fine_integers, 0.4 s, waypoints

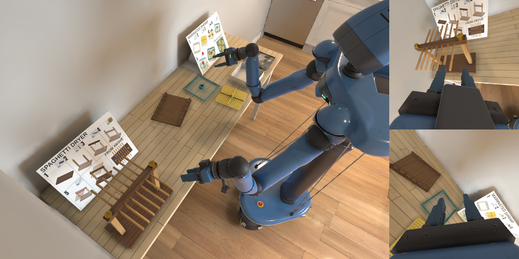R 610 -269 318, 82 -8 -57, 40 -63 66, 44. L 573 489 338, 81 9 -58, -27 -82 -50, 40. Base. Camera 468 904 1234, 12 -58 -81, -97 -25 4
61045,-26914,31847,22291,9958,11031,4382,57347,48922,33774,-24252,6959,-12017,3960,0,0,0

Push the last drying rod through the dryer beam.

61075,-26918,31832,22293,9960,11029,4382,57141,48869,33946,-24292,6980,-12004,3960,2,-6,-2
